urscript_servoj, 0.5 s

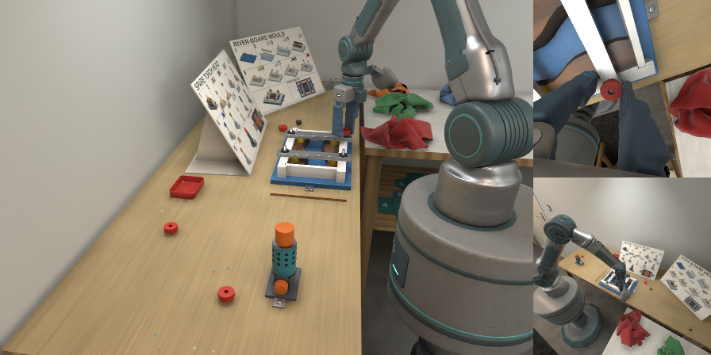R joints 62 32 109 0 38 159, 271 -456 77, 0 0 -100, -65 -76 0, 38. Torso joints 165. Base. Camera 355 831 598, 12 -87 -48, -99 -13 0
servoj([1.0855, 0.5567, 1.9106, -0.0004, 0.6713, 2.7674])
rq_move(146)
set_torso([0.165])
set_base([0.000, 0.000, 0.0000])

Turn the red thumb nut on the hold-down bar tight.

servoj([1.0619, 0.5787, 1.8664, 0.0042, 0.6980, 1.6638])
set_base([0.000, 0.000, 0.0002])
